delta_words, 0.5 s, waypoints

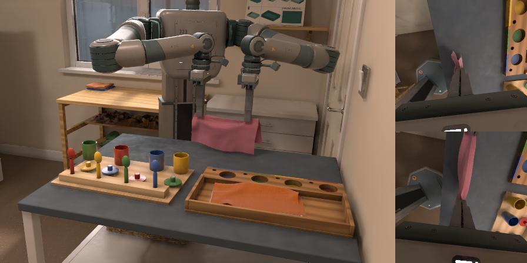R 19 359 1350, 0 100 -2, -25 -2 -97, 2. L 192 360 1301, -1 100 -2, -25 -3 -97, 2. Base. Camera 505, 1 30 95, 100 -3 0

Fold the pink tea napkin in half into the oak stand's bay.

R left 4 down 31 away 1 tipaway 1 close 2 L left 3 down 32 away 2 tipaway 1 tipright 1 close 2 B500500500
